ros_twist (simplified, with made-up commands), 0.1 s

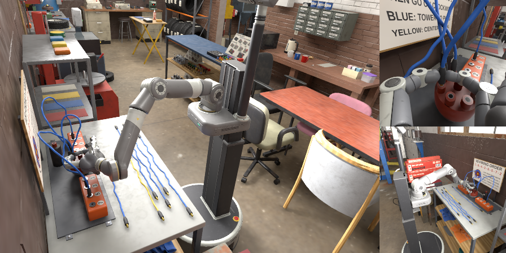R 809 83 143, 59 -79 -14, -80 -60 2, 8, tips 0 -17 157, 30 125 156, 0 14 159, -30 126 155. Base. Camera 764 1181 904, -39 -77 -50, -91 41 7

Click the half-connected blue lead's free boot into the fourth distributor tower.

twist: {linear: {x: 0.006, y: -0.005, z: -0.034}, angular: {x: 0.00, y: 0.00, z: 0.00}}
gripper: {position: 0.000}
thumb: {thumb_x: 0.000, thumb_y: 0.000, thumb_z: 0.000}
index: {index_x: 0.000, index_y: 0.000, index_z: 0.000}
middle: {middle_x: 0.000, middle_y: 0.000, middle_z: 0.000}
ring: {ring_x: 0.000, ring_y: 0.000, ring_z: 0.000}
cmd_vel: {linear: {x: 0.000, y: 0.000}, angular: {z: 0.00}}
